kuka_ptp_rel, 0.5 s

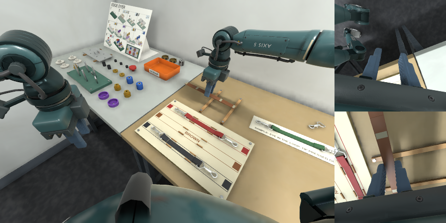R joints 101 43 -108 81 -80 79 -4, 545 -260 81, 4 2 -100, 65 -76 1, 18. L joints 106 49 -95 126 -78 90 -13, 352 165 141, 0 0 -100, 100 2 0, 32. Torso joints 316. Base. Camera 109 -13 445, 69 -12 -71, -16 -99 0

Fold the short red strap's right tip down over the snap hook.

R: PTP_REL {A1 -3.32, A2 7.54, A3 1.33, A4 7.60, A5 -3.92, A6 -12.81, A7 1.57}
R: GRIP(0.4)
L: PTP_REL {A1 -0.04, A2 0.07, A3 -0.02, A4 -0.02, A5 -0.03, A6 -0.02, A7 -0.09}
